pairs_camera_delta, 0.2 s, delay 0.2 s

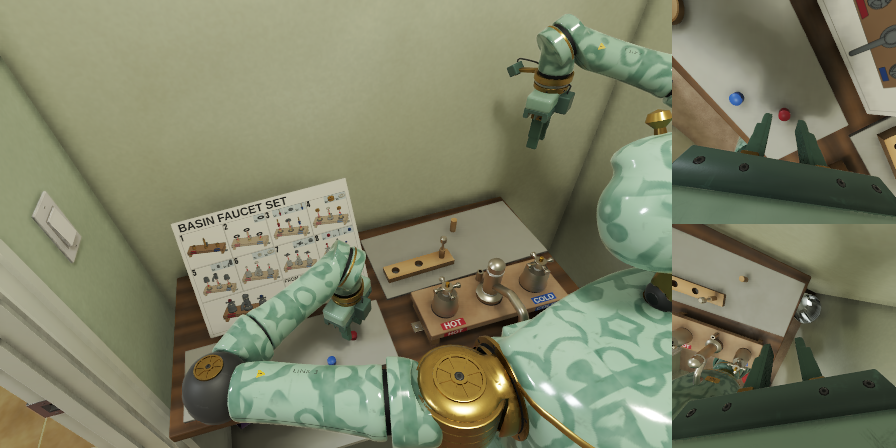R 441 -189 895, 11 71 70, 65 -59 49, 32. L 34 221 877, 11 71 70, 53 -63 57, 34. Base. Camera 1675, -10 -71 -70

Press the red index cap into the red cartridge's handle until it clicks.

R: position x=+0 y=+0 z=+0 | L: position x=+1 y=+6 z=+7 | base forward=+0 left=+0 turn_left=+0.0
